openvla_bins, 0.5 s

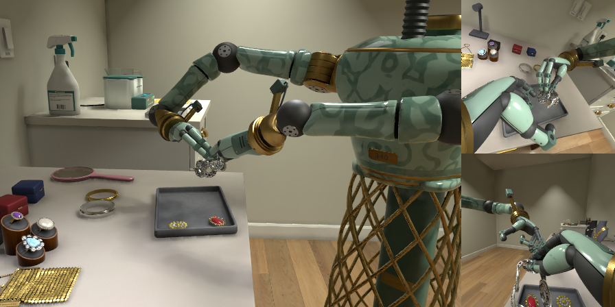R -41 1 794, 73 66 -18, -11 -15 -98, 0, tips 13 34 105, 17 44 105, 4 45 106. L 13 -1 755, 7 23 97, 97 -25 -2, 39, tips 13 -4 96, 13 -75 97, 5 -36 63. Camera 340, 3 -97 -25

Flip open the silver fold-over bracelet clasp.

130 126 134 129 117 126 0 128 128 128 128 128 128 128 128 128 130 128 145 128 128 128 123 128 128 128 128 128 128 128 128 128
